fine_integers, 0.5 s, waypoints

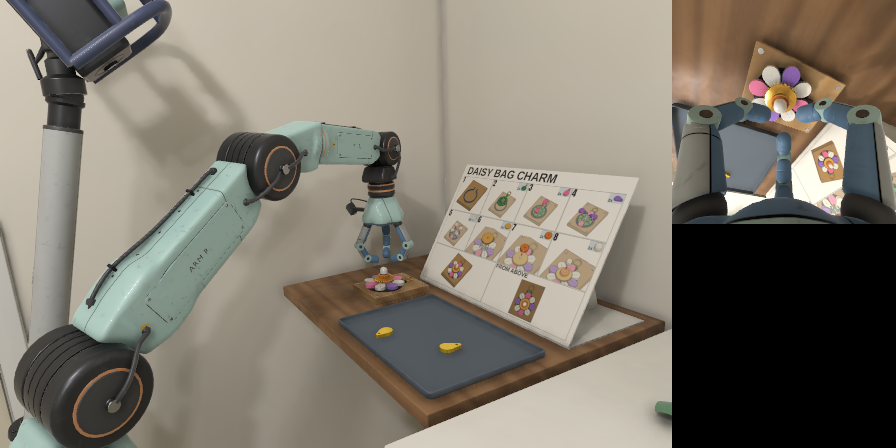R 578 242 75, 1 0 -100, 99 -15 1, 32, tips 0 -24 133, 21 12 133, -21 12 132. Base. Camera 27 -596 390, 45 87 -22, 88 -47 -7
57819,24213,7529,23808,20366,85,3199,0,-2436,13251,2065,1168,13264,-2071,1192,13238,0,0,0

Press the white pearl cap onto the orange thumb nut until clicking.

58784,19203,13780,24101,18883,3044,3234,0,-2472,13291,2119,1229,13227,-2092,1214,13252,-7,9,-1
